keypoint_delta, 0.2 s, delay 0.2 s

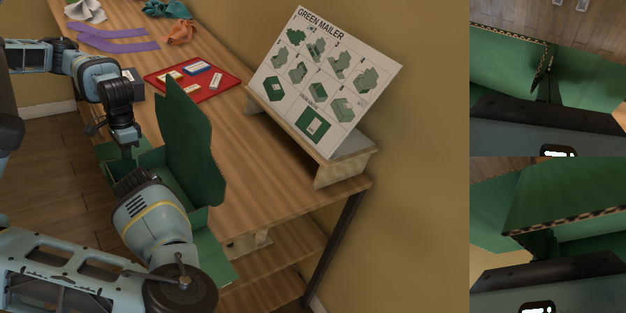R -46 723 557, 40 88 25, -52 0 85, 2. L -211 708 753, 12 97 -19, -50 23 83, 0. Base. Camera 747, 8 65 76, 99 -12 0

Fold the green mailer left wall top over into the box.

R500502500498499504503499497 L499514455506499490511494483 B500500500
